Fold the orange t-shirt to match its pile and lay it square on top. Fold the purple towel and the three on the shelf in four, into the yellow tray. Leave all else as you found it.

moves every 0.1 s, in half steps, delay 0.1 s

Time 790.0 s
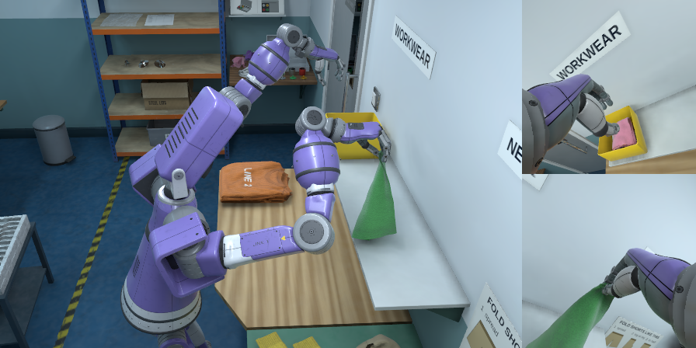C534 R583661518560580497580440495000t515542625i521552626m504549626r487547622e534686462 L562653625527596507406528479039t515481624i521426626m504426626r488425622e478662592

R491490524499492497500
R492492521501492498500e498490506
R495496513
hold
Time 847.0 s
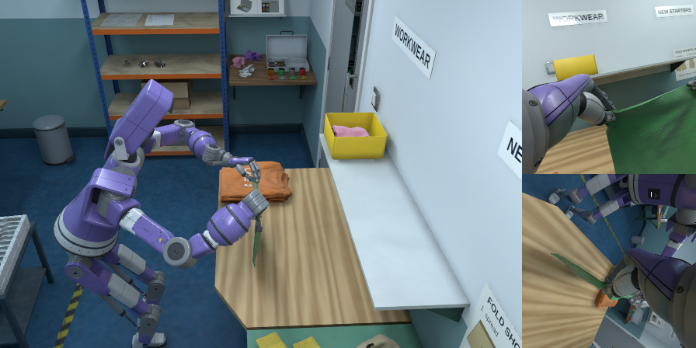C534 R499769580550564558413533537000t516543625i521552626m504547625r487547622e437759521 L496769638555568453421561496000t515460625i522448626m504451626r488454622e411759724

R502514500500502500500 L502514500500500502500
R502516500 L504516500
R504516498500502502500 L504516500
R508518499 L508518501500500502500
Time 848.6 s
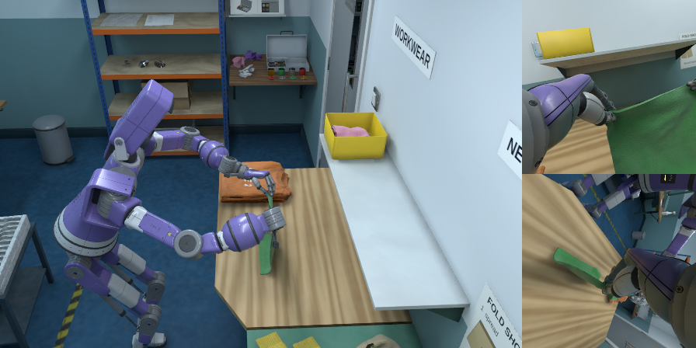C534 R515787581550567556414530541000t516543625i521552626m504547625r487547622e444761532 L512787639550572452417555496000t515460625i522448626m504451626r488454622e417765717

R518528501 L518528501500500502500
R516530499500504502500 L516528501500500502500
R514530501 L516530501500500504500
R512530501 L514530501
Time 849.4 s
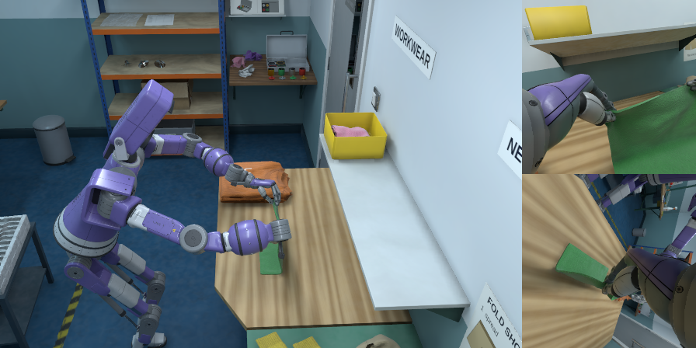C534 R520799581550567555415528544000t516543625i521552626m504547625r487547622e446761540 L518799639548574452415552495000t515460625i522448626m504451626r488454622e419770712

R502526500 L504526500e502506494
R502524498498502500500 L502524498
R500522500 L500522500
R500520500500502502500 L500522500502500502500
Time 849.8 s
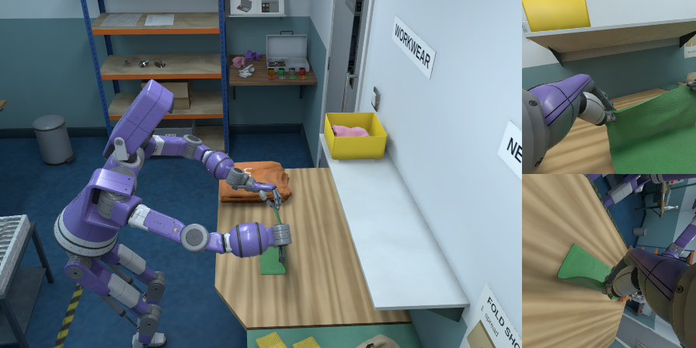C534 R521805581550568554415528545000t516543625i521552626m504547625r487547622e447762542 L518805639547574452414551495000t515460625i522448626m504451626r488454622e420772711

R500520500 L502520502
R502518500 L502518500
R500518500500502500500 L500516500
R500514500 L500514500
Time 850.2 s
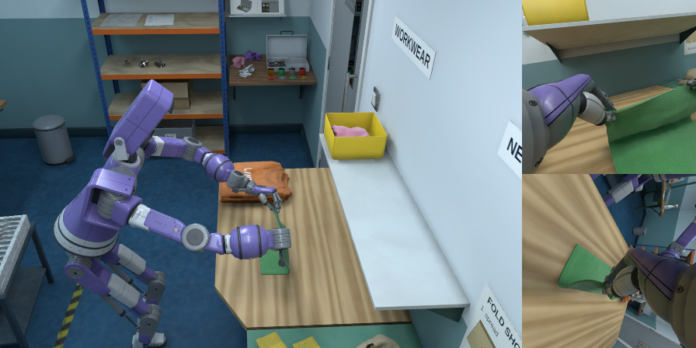C534 R521809581550568554415527545000t516543625i521552626m504547625r487547622e447763543 L519809639546575452414551496000t515460625i522448626m504451626r488454622e419775710

R500512500 L500512500
R502506500500500502500 L500508500
R500504500
R500500500
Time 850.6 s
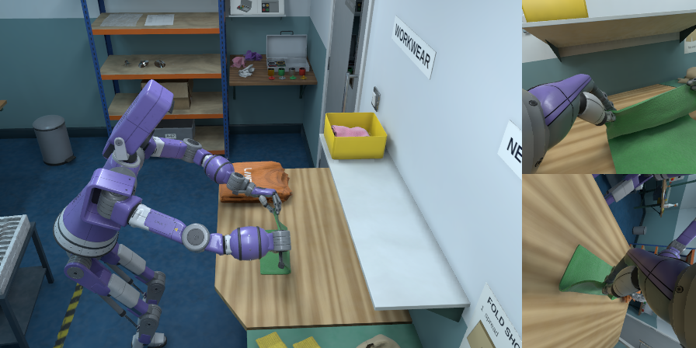C534 R521811581550568553415526546000t516543625i521552626m504547625r487547622e447764544 L519811639546575452414551496000t515460625i522448626m504451626r488454622e419776709

hold
hold
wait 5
B502500500
B510500500
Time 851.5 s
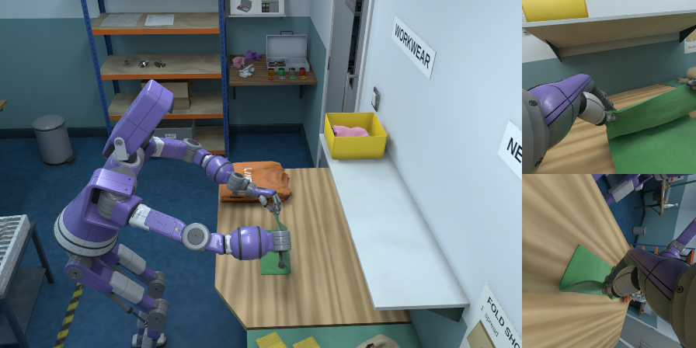C534 R521811581550568553415526546000t516543625i521552626m504547625r487547622e447764545 L519811639546575452414551496000t515460625i522448626m504451626r488454622e419776709

B525500500
L506504500500500502500 B540500500
B552500500
B556499500
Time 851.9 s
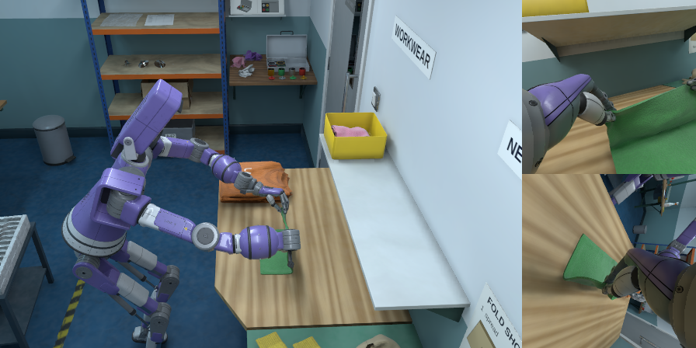C534 R532811582550568553415526546000t516543625i521552626m504547625r487547622e456764545 L530811640546575452414550496000t515460625i522448626m504451626r488454622e428776710

L498498500 B554499500
B544500500
B531500500
B514500500
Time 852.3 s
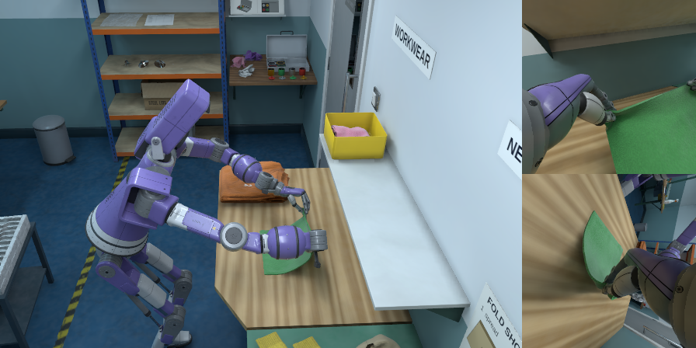C534 R554811583550569553415526546000t516543625i521552626m504547625r487547622e478764546 L552811641546575452413550496000t515460625i522448626m504451626r488454622e450776711

hold
hold
hold
hold
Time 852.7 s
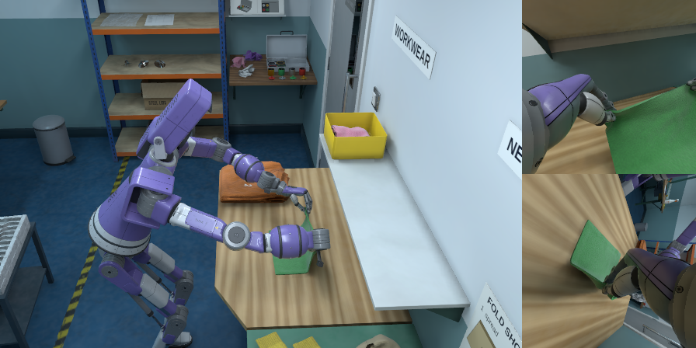C534 R554810583550568553415526546000t516543625i521552626m504547625r487547622e481764546 L552810641546575452414550496000t515460625i522448626m504451626r488454622e453776711

hold
hold
hold
hold
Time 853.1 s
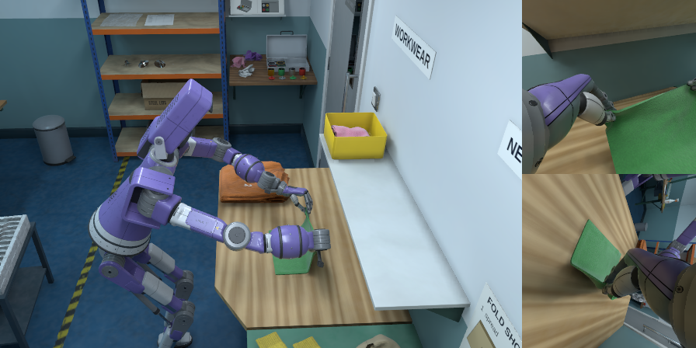C534 R555811583550568553415526546000t516543625i521552626m504547625r487547622e481764546 L553811641546575452414550496000t515460625i522448626m504451626r488454622e453776711

R500498498 L500498500
R500498498500500498500 L498498498502500500500
R500496498 L496496498502498500500
R500498498 L496498498502498500500
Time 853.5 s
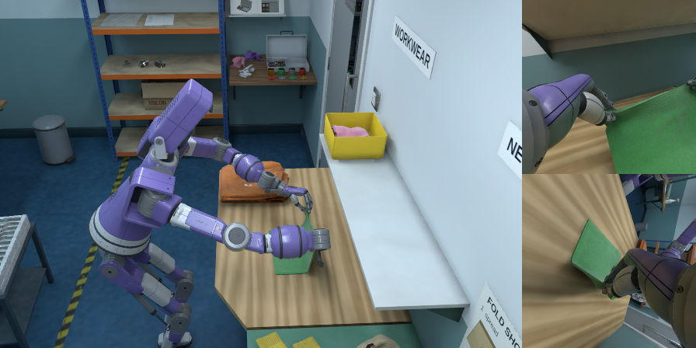C534 R555811583550568553415527546000t516543625i521552626m504547625r487547622e481764546 L552810641546575453414550496000t515460625i522448626m504451626r488454622e453776711

R500496496500500498500 L496498500
R498498496 L494498500502500500500
R498498496498500498500 L492498498502498500500
R498500498498500498500 L490498497504498500500
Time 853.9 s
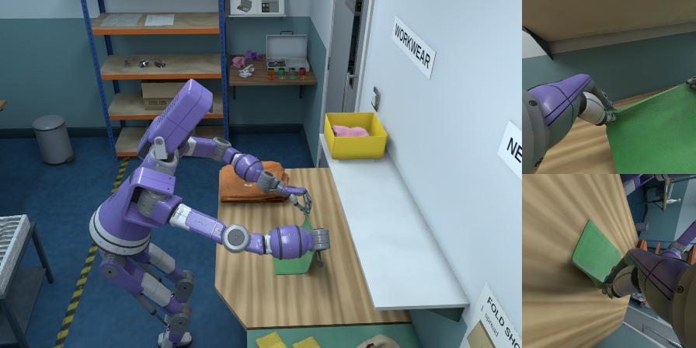C534 R555810582551568553415528546000t516543625i521552626m504547625r487547622e481765545 L551810641546576454414550496000t515460625i522448626m504451626r488454622e453776712

R498500498500500496500 L488500497
R496500498 L488500499502498500500
R496500498500500496500 L486500497502498500500
R492500498498500496500 L484500497504498500500
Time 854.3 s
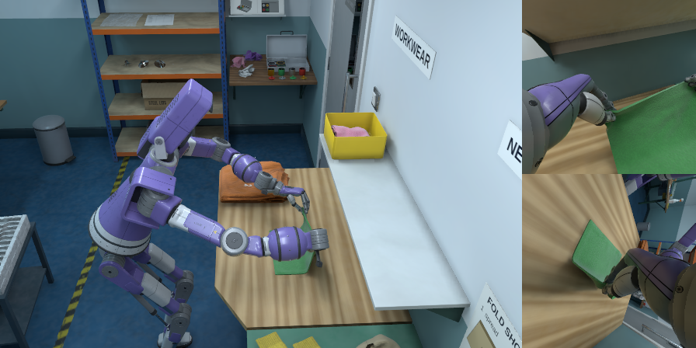C534 R554810582552567553416529546000t516543625i521552626m504547625r487547622e479766542 L549810640547577456414550495000t515460625i522448626m504451626r488454622e452776712

R486504497498498494500 L480502497506498500500
R478506497499498492500 L474504498506498498500
R472506496499500492500 L470506498506498498500
R466508496499500492500 L468508496504496498500
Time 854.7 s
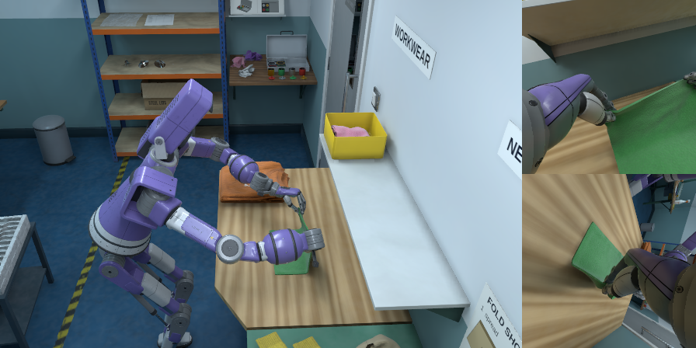C534 R551811582555565553417534544000t516543625i521552626m504547625r487547622e476770537 L544810640548578460414551496000t515460625i522448626m504451626r488454622e450777713

R464510496501498492500 L470508496504496498500
R464512496500498494500 L468512496506498500500e488504507
R466510496500500494500 L470510498506498500500e492500507
R470512496499498492500 L472512498506496500500
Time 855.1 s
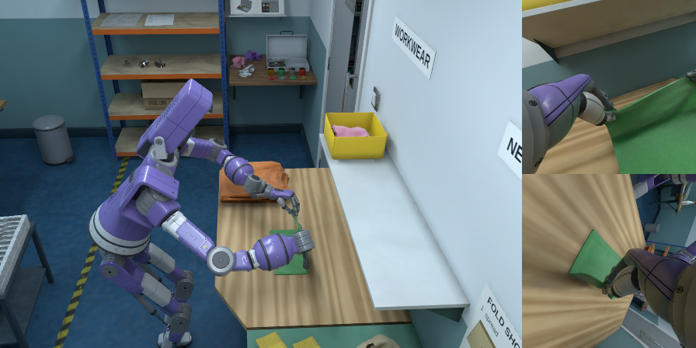C534 R544812581558562553419539544000t516543625i521552626m504547625r487547622e468776529 L538812639549579464414551496000t515460625i522448626m504451626r488454622e447779714

R474514496499498492500 L474514496
R476514496499498492500 L476514496504498498500
R476516498499500492500 L478514499504498498500
R478516499499500492500 L478514497504498498500
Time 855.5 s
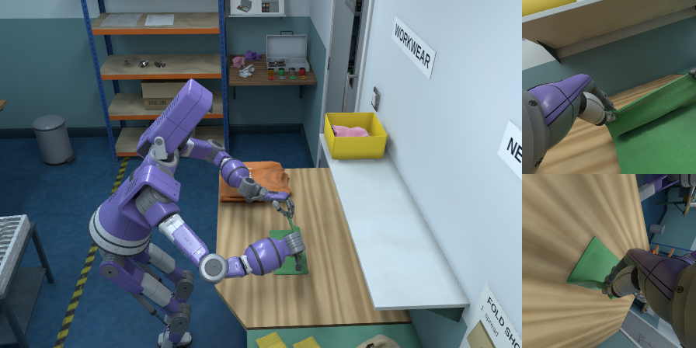C534 R538815581561559552421544543000t516543625i521552626m504547625r487547622e462779523 L533815638551580467415552496000t515460625i522448626m504451626r488454622e445781715

R478518497500498494500i497473486 L478516499504498500500
R482514497500498494500 L482516497504498500500
R482514499498500494500 L484516499504498500500
R484514497498500494500 L484516497504498500500
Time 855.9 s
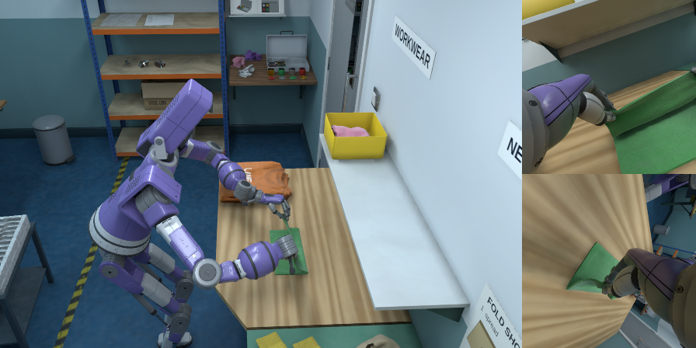C534 R534818580564557552423548542000t516543625i522552626m504547625r487547622e457782520 L529818638551580470415553496000t515460625i522448626m504451626r488454622e443783715

R486514497 L486514499504498500500
R490512497500498496500 L488512499
R490510499 L490510499502498498500
R494506500500500498500 L494506500
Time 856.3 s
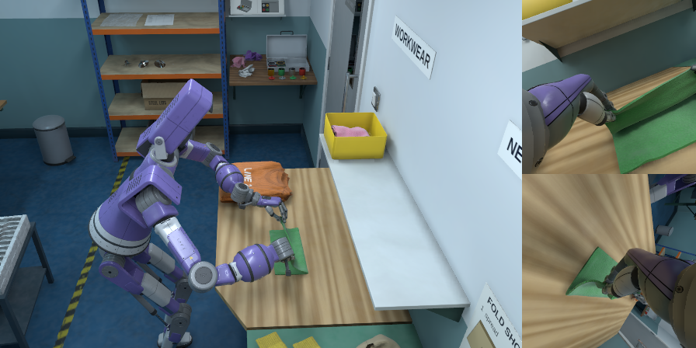C534 R532821580565555553424550541000t516543625i522552626m504547625r487547622e454783518 L526821638552581472415553496000t515460625i522448626m504451626r488454622e441785714

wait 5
L500500502
hold
hold
hold
R496504498498500498500 L496504500
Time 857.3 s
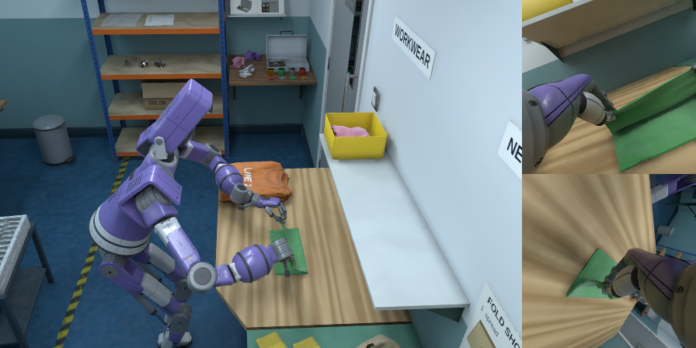C534 R531822580565555553424551542000t516543625i522552626m504547625r487547622e453784517 L526822638553581473416553495000t515460625i522448626m504451626r488454622e441786714

R492510498 L494510500502500500500
R488516497498500496500 L490514499e498502500
R488518499 L490516499502498498500e498502498
R486520499500500494500 L490516499502498498500e494508496
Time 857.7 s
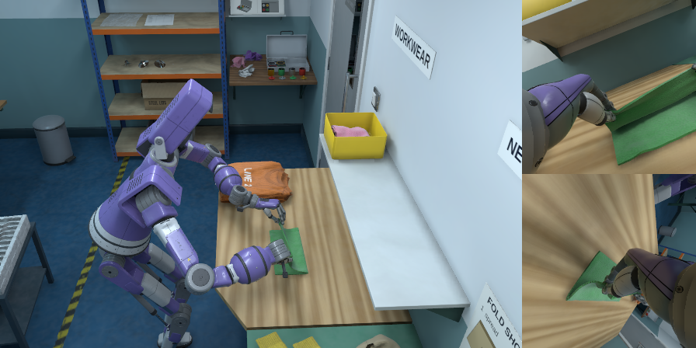C534 R530824580566554552425552541000t516543625i522552626m504547625r487547622e451784517 L524824638553581474416553496000t515460625i522448626m504451626r488454622e440787714

R484522497498500494500 L488520499504498498500e490512495
R482522497498500494500 L486522499e490514495
R484522497498500494500 L486522499502498498500e490512495
R484522499 L488520499502498498500
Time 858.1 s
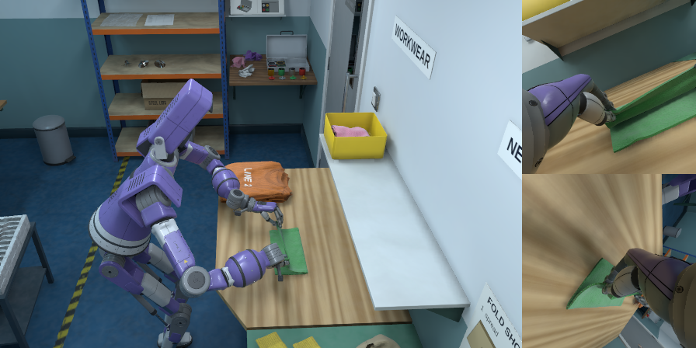C534 R527828580568552552427555541000t516543625i522552626m504547625r487547622e447786515 L522827638554581476416555496000t515460625i522448626m504451626r488454622e438789713

R486520497500498496500 L490518499504498498500
R488518497500498496500 L492516499
R492512498498500496500 L494510500502500498500
R494506500 L496506500
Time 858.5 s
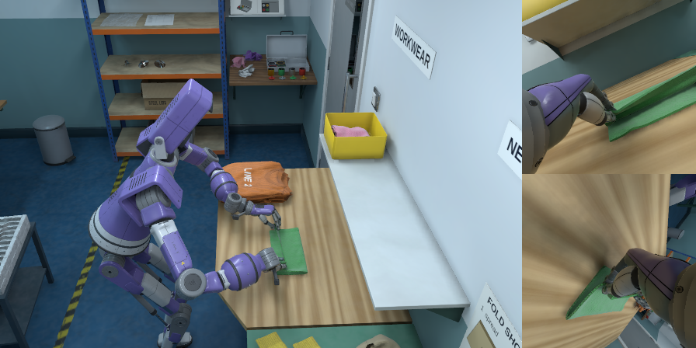C534 R524832579569550552429558540000t516543625i522552626m504547625r487547622e444787514 L520831637555581478417556496000t515460625i522448626m504451626r488454622e437791712

R498502500
hold
hold
Rt505541476i497474487m502488493 L500498502t506459476i496526487r500499500
R498498498t503529485i498483492m501495496r500506500 L498498502t504470484i497516492m501507494r499494500
